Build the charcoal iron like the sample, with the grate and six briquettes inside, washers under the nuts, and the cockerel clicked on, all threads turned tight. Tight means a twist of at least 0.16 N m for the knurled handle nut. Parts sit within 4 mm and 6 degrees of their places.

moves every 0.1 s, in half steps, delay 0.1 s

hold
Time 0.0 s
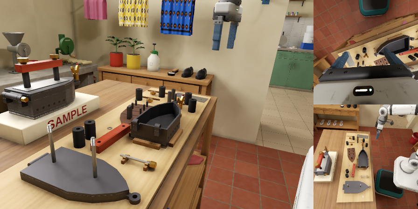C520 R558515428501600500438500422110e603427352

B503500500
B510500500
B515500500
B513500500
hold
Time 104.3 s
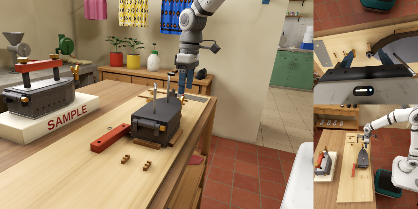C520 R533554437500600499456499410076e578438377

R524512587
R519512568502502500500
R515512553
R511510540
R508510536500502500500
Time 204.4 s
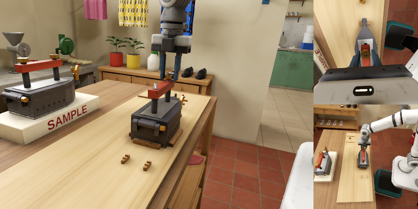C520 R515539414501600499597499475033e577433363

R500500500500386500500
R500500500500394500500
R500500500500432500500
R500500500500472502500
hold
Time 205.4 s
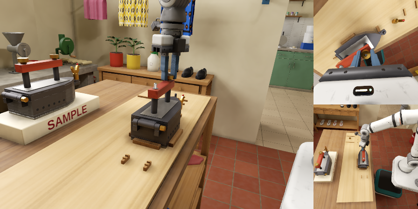C520 R515539414501600500577500563027e577433363

hold
R500500498500500500493
R500500498500500500504
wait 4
R500500500500548500500
R500500500500594500500
R500500498500614500500
R500500498500614500500
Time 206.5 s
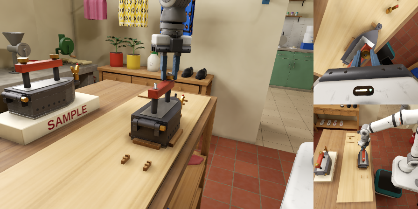C520 R515539414501600500597499525027e577433364

R500500498500616500500
R500500498500616500500
R500500498500616500500
R498500500500616500500
R498500500500616500500
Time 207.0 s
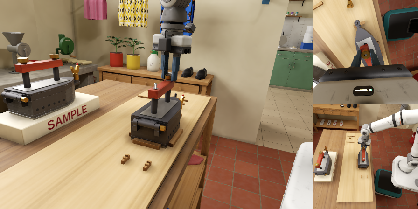C520 R515539414500600500570499429027e577433363

R498500500500614500500
R498500500500614500500
R498500500500616500500
R498500500500616500500
R498500500500616500500
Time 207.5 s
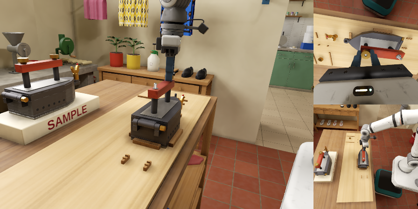C520 R515540414500600500473500404027e578433363

R498500502500616500500
R498500502500614500500
R500500502500614500500
R500500502500616500500
R500500502500616500500
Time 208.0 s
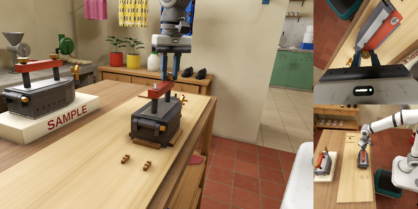C520 R515540414500600500403500474027e577433363

R500500502500616500500
R500500502500616500500
R500500502500616500500
R500500502500616500500
R502500502500614500500
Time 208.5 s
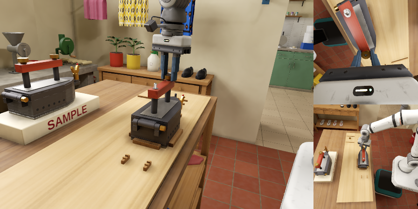C520 R515540414501600500430500571027e577433363

R502500502500614500500
R502500500500616500500
R502500500500616500500
R502500500500608500500
R502500500500570500500
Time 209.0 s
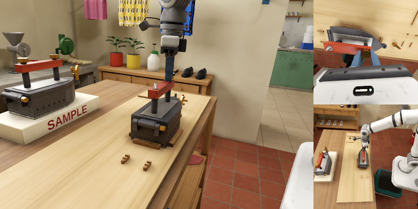C520 R515540414501600500526500597027e577433363

R502500500500526500510
R502500500500504500507
R500500500500490500500
R500500500500454500500
R500500498500418500500
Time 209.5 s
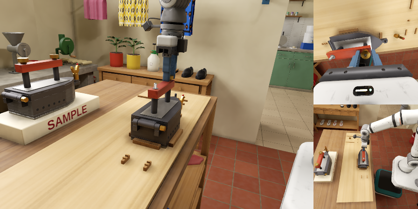C520 R515540414500600500540500592034e577433363

R500500500500398500500
R500500500500394500500
R500500500500394500500
R500500500500394500500
R500498500500394500500
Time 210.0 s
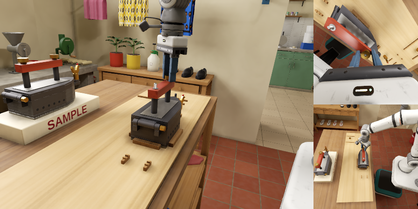C520 R515540414500600500451500587034e577433363

R500500500500394500500
R500500500500394500500
R500500500500394500500
R500500500500394500500
R500500500500394500500
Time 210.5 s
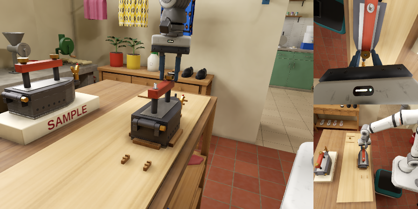C520 R515540414500600500400500510034e577433363

R502500498500394500500
R500498500500394500500
R500498500500394500500
R500500500500394498500
R502500500500394498500
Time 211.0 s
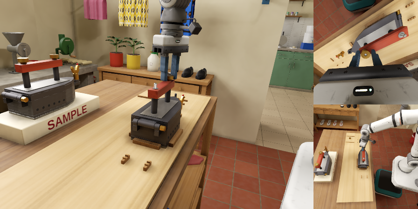C520 R515540414500600500435500424034e577433363

R500500500500402500500
R500500500500438500500
R500500500500476500500
hold
R500500500500500500488
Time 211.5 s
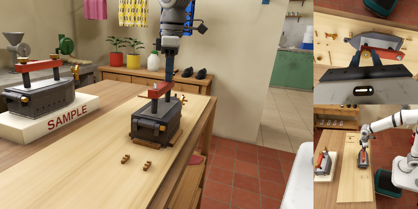C520 R515540414501600500487500401034e577433364

hold
hold
hold
hold
R500498500500500500495
hold
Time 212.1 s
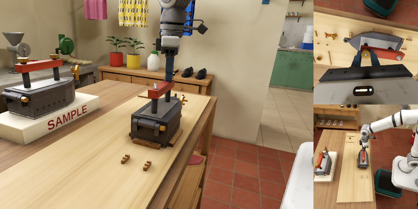C520 R515540414501600500487500401025e577433364

hold
R500498500500542500500
R500498500500586500500
R500498500500604500500
R500498500500604500500
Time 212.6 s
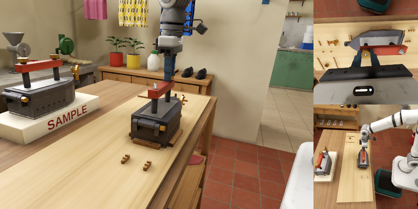C520 R515540414501600500458500409025e577433364

R500498500500606500500
R500498500500606500500
R500498500500604500500
R500498500500604500500
R500498500500606500500
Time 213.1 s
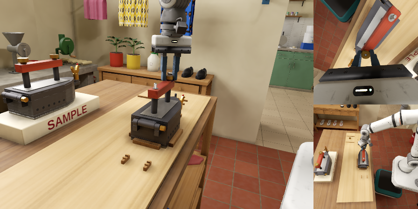C520 R515540414501600500402500481025e577433364

R500498500500606500500
R500498500500606500500
R500498500500606500500
R500498500500606500500
R500498500500600500500
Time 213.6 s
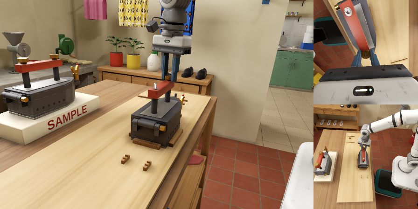C520 R515540414500600500427501569025e577433364

R500498500500566500500
R500498500500528500495
R500498500500506500495
R500498500500502500505
hold
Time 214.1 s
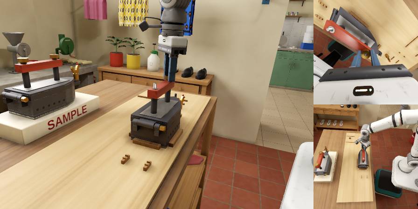C520 R515540414500600499467501594027e577433363

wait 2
R500498500500542500500
R500498500500578500500
R500500500500562500500
R500500500500524500505
R500500500500506500505
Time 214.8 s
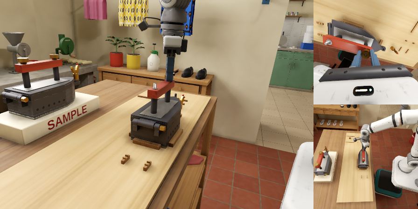C520 R515540414500600500503500600026e577433363

hold
R500500500500502500505
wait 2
R500500500500524498500
R500500500500544498500
R500500500500536500500
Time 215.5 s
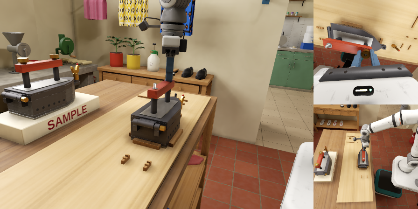C520 R515540414501600500514500599026e577433363

R500500500500516500505
R500500500500506500500
hold
hold
hold
R500500500500502500510
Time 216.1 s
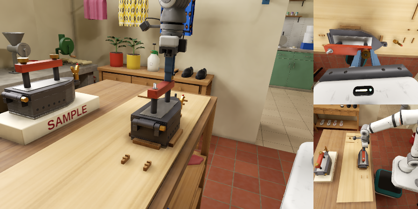C520 R515540414501600500525500597027e577433364

R500500500500502500509
hold
hold
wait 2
R500486502
R499472504500498500504
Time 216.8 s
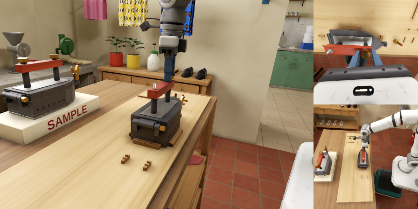C520 R515540414501600500526500597036e577433364

R500460514500494500500
R498460524500490500500
R495472530500490500500
R495486532500488500500
R494494534500486500500
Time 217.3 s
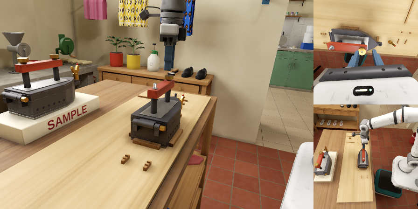C520 R515532419501600500521500598040e578433364

R495498540500486500500
R496506538500488500500
R494512534500488500500
R495514532502488500500
R497514532502488500500
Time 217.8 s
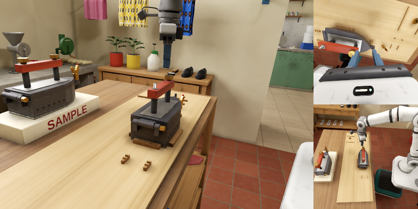C520 R513532428501600499509501600040e575436369

R495522544500484500500
R491532561500478500500
R488544583500470500500
R486548595500466500500
R485552601500464500500
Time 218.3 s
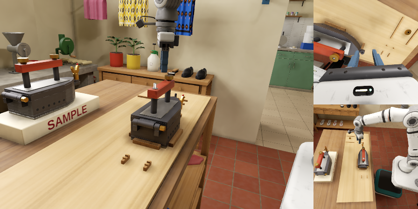C520 R511539442501600500491501600040e569443380

R485554601502464502500
R485554601502464502500
R485552601502462500500
R484552603502462500500
R485552601502464500500
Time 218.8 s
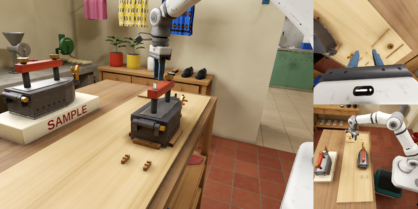C520 R507553468501600499459501591040e561462399

R486548595500466500500
R487546587500468500500
R490542571502474502500
R491536551502482502500
R495526528502490500500
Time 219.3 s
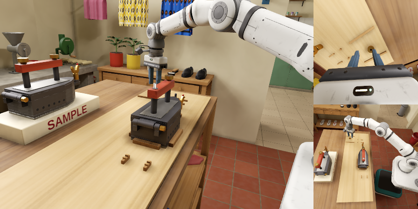C520 R504566492501600499434501575040e555492416

R498522512
R499510504
hold
hold
hold
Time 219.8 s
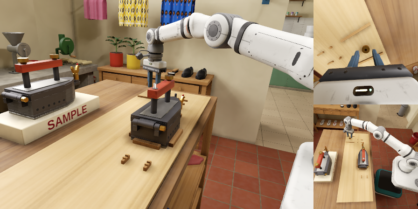C520 R503571496501600500431501572040e554501419

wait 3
R500510500
R500520500
R498528498
R498528498500498500500
R500524500
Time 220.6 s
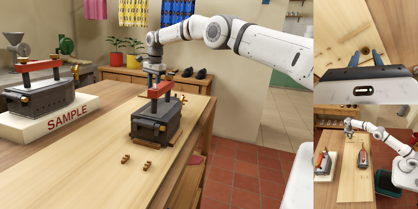C520 R503574496501600500431500572040e554502419

R500516500
R500506500
hold
R500500500500500500484
hold
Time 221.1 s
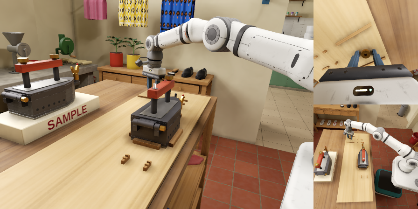C520 R503578496501600500430500571040e554504419

hold
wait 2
R502500500500500500495
hold
hold
R501486496
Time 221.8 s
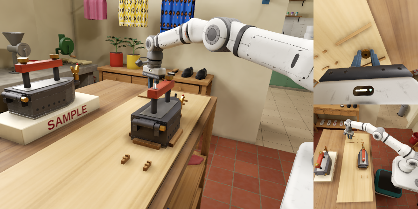C520 R503578496501600500430500571026e554504419

R500472490500498500500
R500452465500488500500
R501444437500480500500
R503438413500474500500
R503442399500470500500
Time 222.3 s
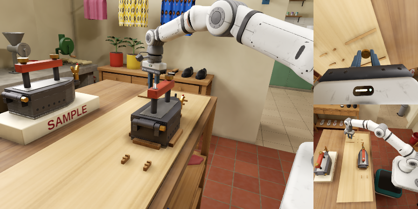C520 R503570489500600500425500566026e555489414

R501444397498468500500
R502444395498466500500
R503444397498466500500
R503444397498468500500
R501444397498468500500
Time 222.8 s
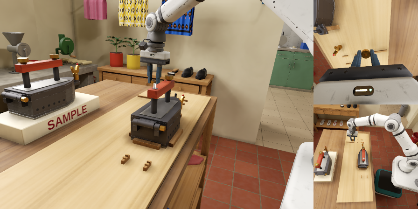C520 R503555462500600500409500541026e559460396

R501444397500468498500
R501444397500468498500
R501446401498468500500
R501452411498470500500
R501458425498476500500
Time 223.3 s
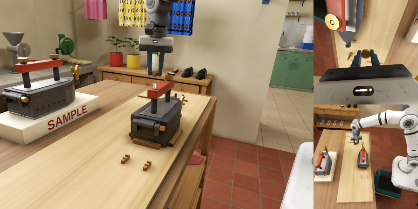C520 R504541436500600501401500513026e566443377

R500468441498482500500
R500476455498486500500
R500484464500488500500
R500488464500488500500
R500492464500488500500
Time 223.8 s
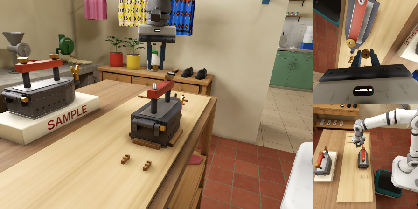C520 R504533421500600500400500496026e571437367

R500494464500488500500
R501496449500484500500
R502496429500478500500
R503498413500472500500
R502500407498470500500
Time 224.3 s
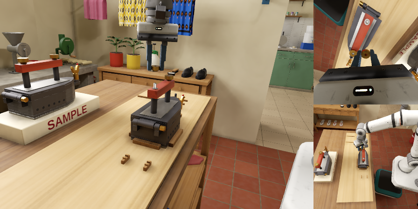C520 R504532408500600501402500482026e575433360

R502504419498474500500
R501508437498480500500
R501512462
R501514482500496500500
R501508494500498500500
